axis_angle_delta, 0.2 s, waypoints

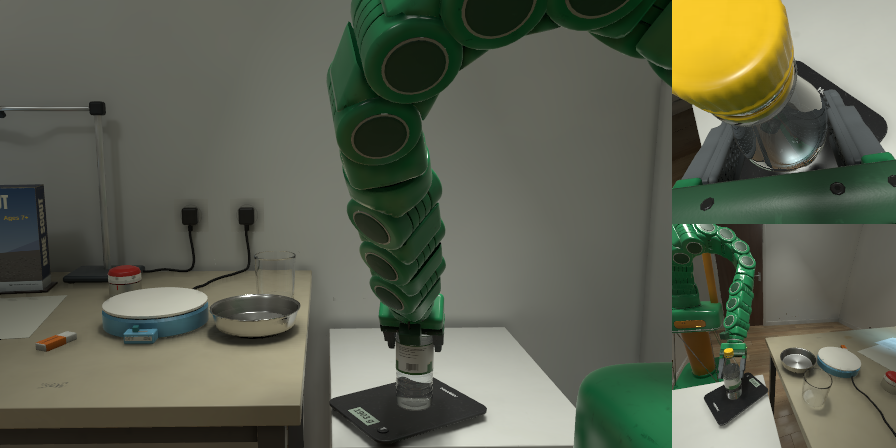R 594 271 -13, 70 -16 -70, -23 -97 0, 65. Camera -393 418 344, 99 -2 -16, -2 -100 0

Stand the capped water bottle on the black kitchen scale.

position: 0.1 -0.1 -0.5; rotation: 0.01 1.00 0.00 0.5; gripper: 7.6
